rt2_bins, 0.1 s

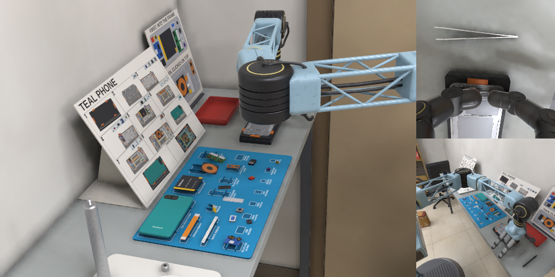R 593 -262 25, 0 0 -100, -100 4 0, 7, tips 0 -17 158, 30 122 159, 0 13 160, -30 122 159. Camera 317 1273 759, 27 -85 -46, -96 -27 -7

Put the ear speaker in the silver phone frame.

0 128 128 128 128 128 128 244 128 127 128 128 128 128 128 129 128 128 128 128
